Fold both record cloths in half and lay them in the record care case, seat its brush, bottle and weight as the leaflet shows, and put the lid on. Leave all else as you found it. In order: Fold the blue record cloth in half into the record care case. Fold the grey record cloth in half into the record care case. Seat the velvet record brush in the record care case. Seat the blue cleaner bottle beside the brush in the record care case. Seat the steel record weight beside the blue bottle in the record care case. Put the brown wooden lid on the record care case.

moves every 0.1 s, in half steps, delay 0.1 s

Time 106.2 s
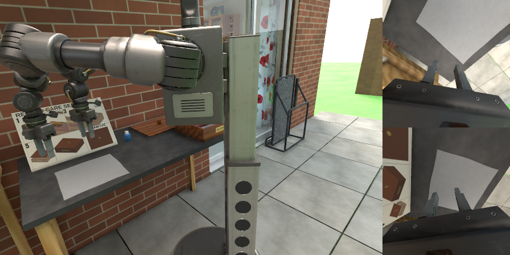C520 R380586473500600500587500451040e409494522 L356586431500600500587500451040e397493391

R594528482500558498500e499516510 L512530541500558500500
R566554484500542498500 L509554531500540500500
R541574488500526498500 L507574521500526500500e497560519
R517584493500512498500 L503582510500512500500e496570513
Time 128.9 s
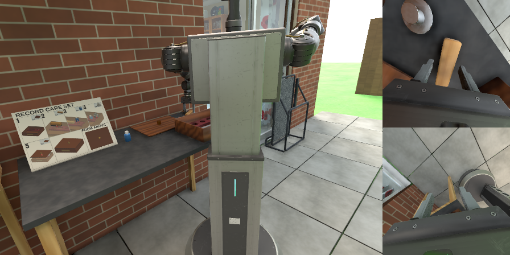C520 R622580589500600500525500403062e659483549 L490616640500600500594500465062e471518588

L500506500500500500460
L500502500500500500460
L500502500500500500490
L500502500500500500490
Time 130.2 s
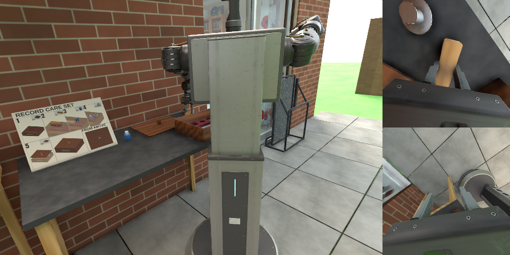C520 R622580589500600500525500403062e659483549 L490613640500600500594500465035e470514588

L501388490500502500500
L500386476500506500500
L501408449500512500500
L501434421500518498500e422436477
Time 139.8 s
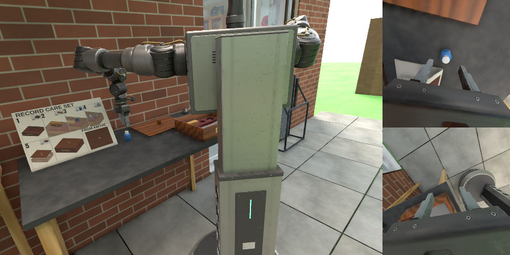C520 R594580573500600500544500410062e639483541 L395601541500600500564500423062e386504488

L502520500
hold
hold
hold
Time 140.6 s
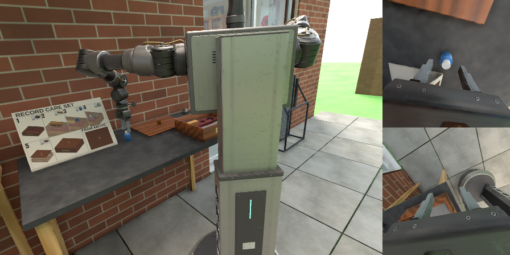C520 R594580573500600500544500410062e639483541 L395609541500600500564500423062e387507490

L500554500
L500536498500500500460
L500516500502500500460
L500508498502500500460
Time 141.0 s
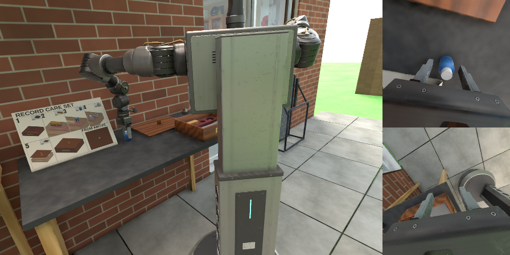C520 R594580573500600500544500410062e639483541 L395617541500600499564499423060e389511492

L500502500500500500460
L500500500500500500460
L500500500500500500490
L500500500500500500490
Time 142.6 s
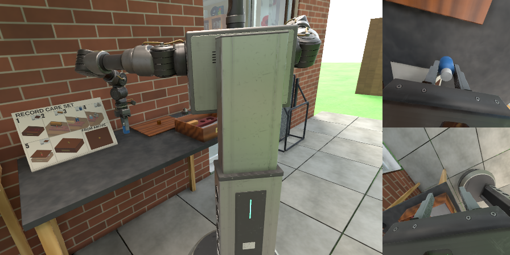C520 R594580573500600500544500410062e639483541 L395599541500600500564500423034e386504487

L527420488
L540444482500500502500e498474488
L547464479e499482492
L544484481
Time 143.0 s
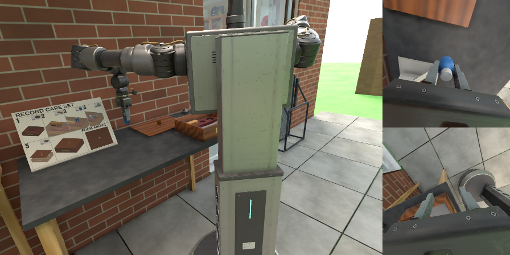C520 R594580573500600500544500410062e639483541 L402587538499600501564501423034e385499483

L532494485
L519500491
hold
hold
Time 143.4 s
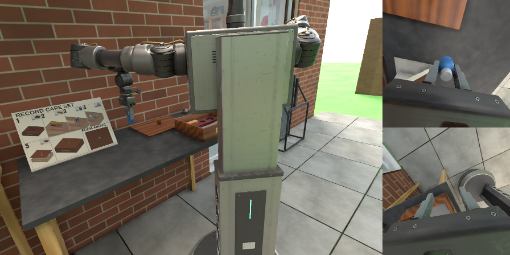C520 R594580573500600500544500410062e638483541 L407586536499600500564501423034e385499483

hold
B501500497
B504500488
B509500474
R504502501 L503500504 B514500461
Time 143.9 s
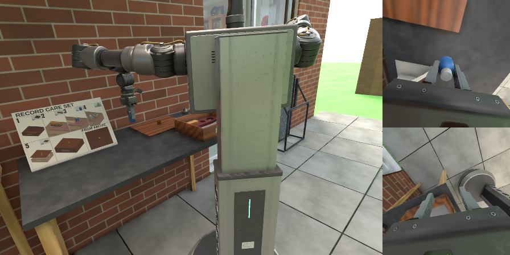C520 R599580572501600500541500409062e643483539 L410586542500600501561501421034e387499491

L505500507 B518499450
B521499441
R504500499 L504498501 B523499434
B525498429
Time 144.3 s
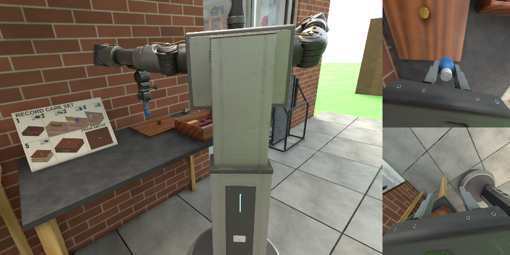C520 R622580569500600500524500403062e659483528 L432587573500600500546501411034e399499526

L502498500500502500500 B526498425
B526498426
B525498430
B523499435
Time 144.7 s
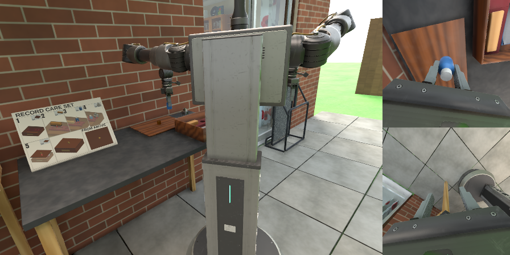C520 R651580558500600500503500400062e678483511 L465586604499600500525500403034e423499565

B520499441
B516499451
R498498498 L497498496 B512499462
L495498497 B507500476
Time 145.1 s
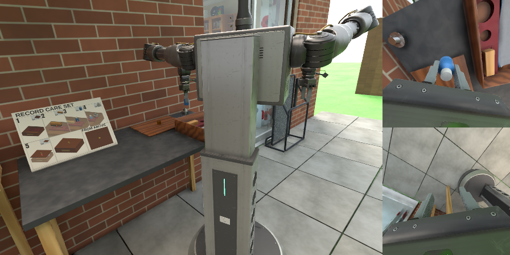C520 R667580548500600500488500401062e687483497 L491586620499600500511500401034e443499588

R496498501
R494498501 L493500497
hold
L498500498500498500500
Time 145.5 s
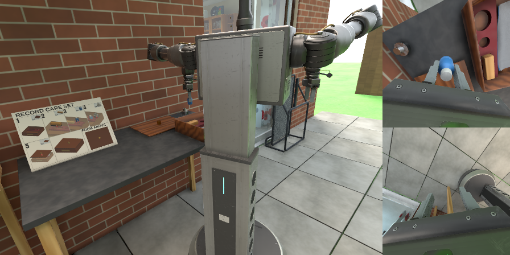C520 R668580547500600500487500401062e688483496 L492586621500600501509501400034e445499590

hold
hold
hold
hold
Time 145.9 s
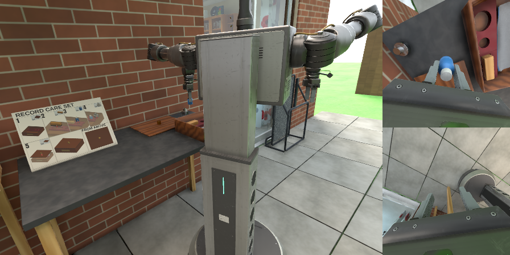C520 R669580547500600500486500401062e688483496 L493586622499600500510500400034e445499590

hold
hold
hold
L508498489
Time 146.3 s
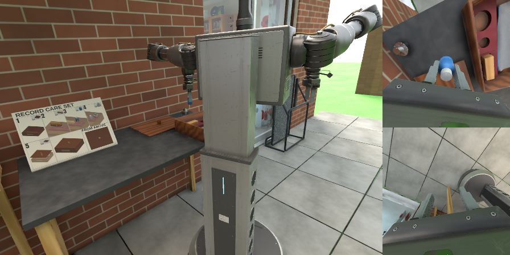C520 R669580547500600500486500401062e688483496 L493586622500600500510500400034e445499590

L516500473
L531500449
L544500427
L557498409
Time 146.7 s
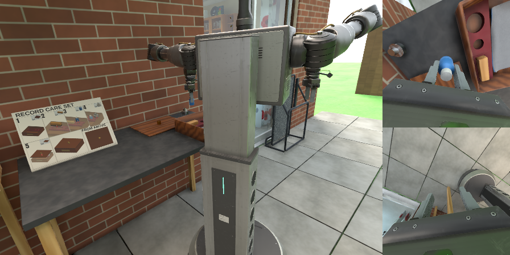C520 R668580547500600500486500401062e688483496 L498587613499600501510501400034e446500591

L566502395498500498500
L562514400e546494528
L552528416
L536550442
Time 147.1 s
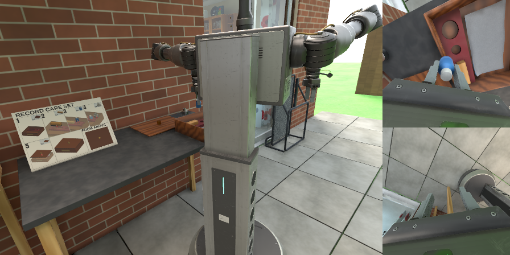C520 R669580547500600500486500401062e688483496 L510589595500600501510501400034e454499596

L523570462
L510580482
L503576493
L500558500
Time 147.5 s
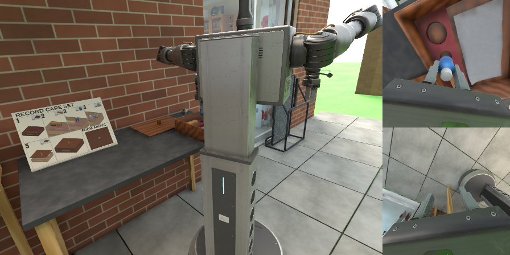C520 R669580547500600500486500401062e688483496 L513603590500600500510500400034e460507599

L500538500
L500518500
L500506498
hold
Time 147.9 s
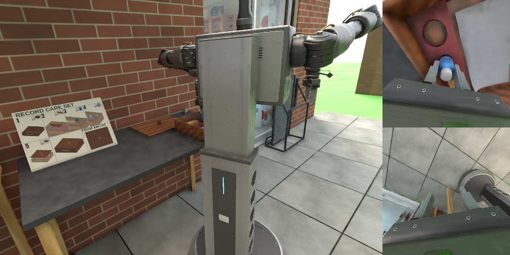C520 R669580547500600500486500401062e688483496 L513608590500600500510500400034e460510599

hold
L500500500
L498504500
L498508500
L498512500
L500512500
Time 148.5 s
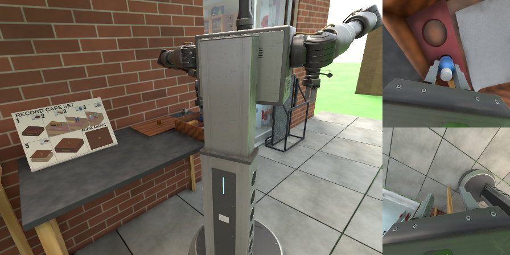C520 R669580547500600500486500401062e688483496 L513609590500600500510500400034e460511599

L500512500
L500510500
L500510498
L500512498
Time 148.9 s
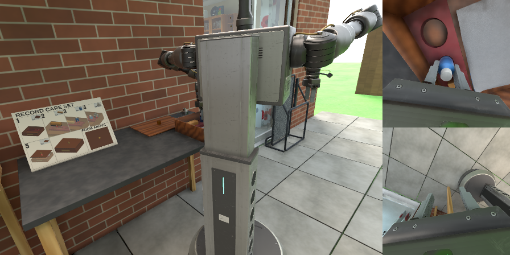C520 R669580547500600500486500401062e688483496 L513612590500600500510500400034e461512599

L500512500
L500512500
L500512500
hold
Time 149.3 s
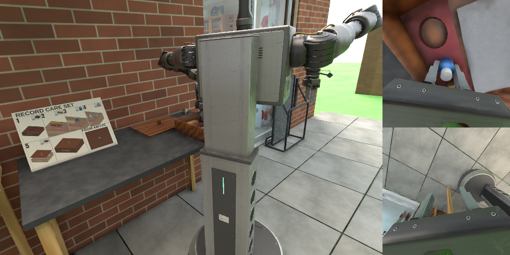C520 R669580547500600500486500401062e688483496 L513614590500600500510500400034e461514599

L500504500
hold
hold
L500500500500500500510
hold
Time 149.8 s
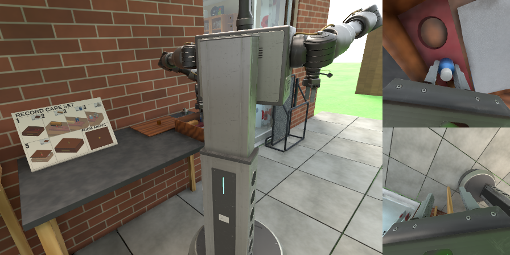C520 R669580547500600500486500401062e688483496 L513615590500600500510500400034e461514599

hold
hold
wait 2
L500486498e500484502
L500468498
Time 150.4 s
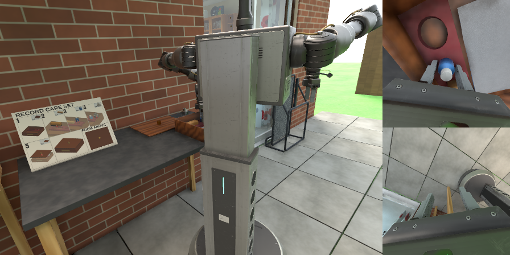C520 R669580547500600500486500401062e688483496 L512615590500600500510500400044e461513599

L500438500
L500414502500500500503
L497398508500494500500
L491396520500486502508
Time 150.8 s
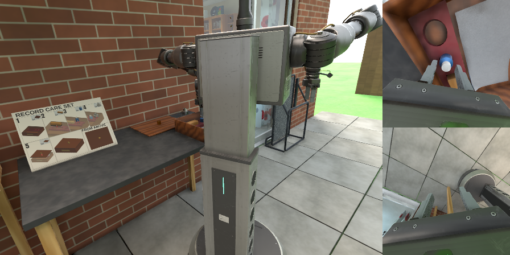C520 R669580547500600500486500401062e688483496 L513602590501600500510500400044e458505598

L480414541500470502500
L473438565500454502500
L462468586498438500500
L458486603500428500500e478492485
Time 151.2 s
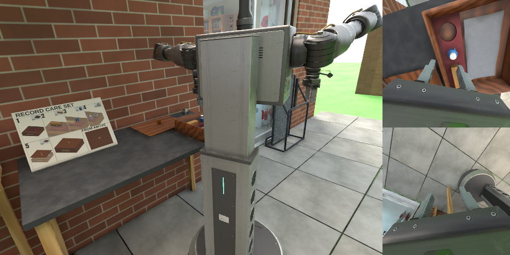C520 R669580547500600500486500401062e688483496 L509587599500600500532500405052e451499594

L453498610500422500500e484496490
L454500612500420502503
L452500612500418502500
L454500612502418502500
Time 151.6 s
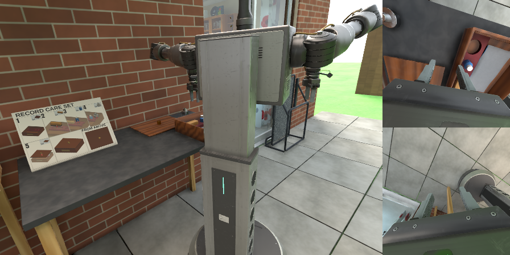C520 R669580547500600500486500401062e688483496 L500586620500600499575499434052e450499593

L452500612502418502500
L454502612502420500500
L454502614502420500500
L456502612502422502500e565502533
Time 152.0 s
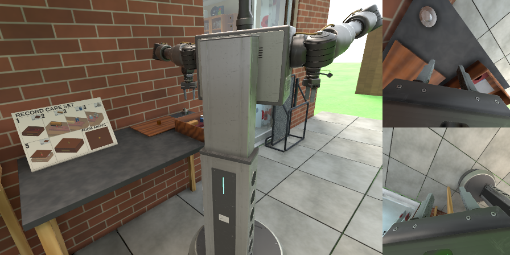C520 R669580547500600500486500401062e688483496 L490586641500600499598499482055e456500597

L457508605502426502500e582506537
L461518595502434502500
L470540573502448502500
L479560552502462502500
